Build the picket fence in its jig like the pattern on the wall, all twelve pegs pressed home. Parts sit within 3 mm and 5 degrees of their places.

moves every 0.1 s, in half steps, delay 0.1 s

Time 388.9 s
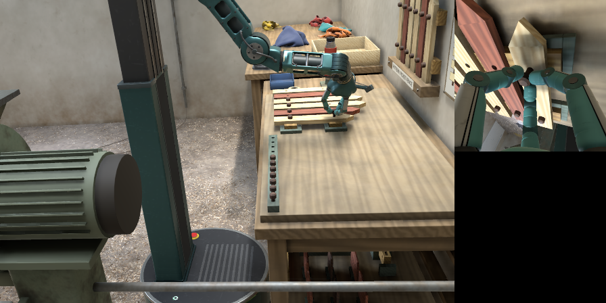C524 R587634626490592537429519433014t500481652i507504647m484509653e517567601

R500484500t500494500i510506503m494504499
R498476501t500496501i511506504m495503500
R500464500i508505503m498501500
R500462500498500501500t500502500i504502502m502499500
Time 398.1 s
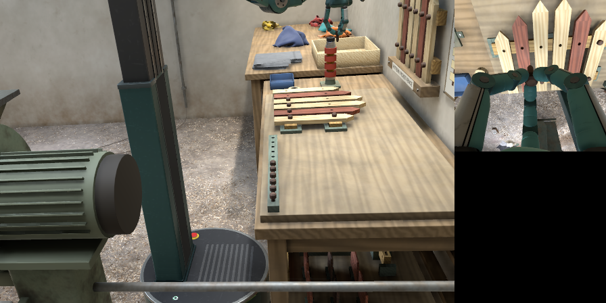C524 R602574693499600499437499422010t500489650i512507651m487508651e537535645

R462460606502492499500i463481466m537479465
R469468584502494499500i463481466
R479476559501496497500i463481466
R491486529i463481466
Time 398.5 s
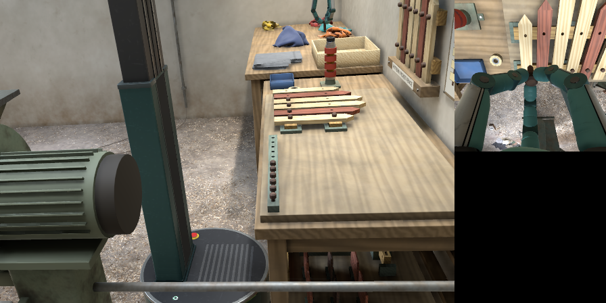C524 R594566713499600499442499419010t500489650i512507651m487508651e535523658

R498496507i463481466
Ri463481466
Ri463481466
Ri463481466
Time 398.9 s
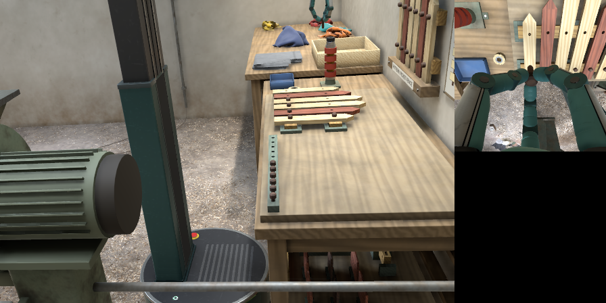C524 R594565716500600499442500419010t500489650i512507651m487508651e534521660

R500504500i463481466m538479465
R500514500i463481466m538479465e499516498
R499524498i463481466m538479465e500528500
R499532498i463481466m538479465e502536499
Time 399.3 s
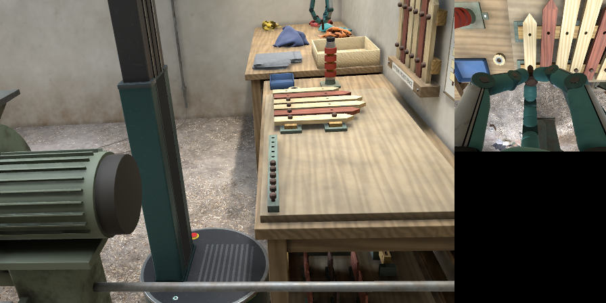C524 R593568716500600499442500419010t500489650i512507651m487508651e534522660

R500540500i463481466m538479465e500538500
R500550500i463481466m538479465e499542498
R500546500i463481466m538479465e499540498
R500542500i463481466e500538500
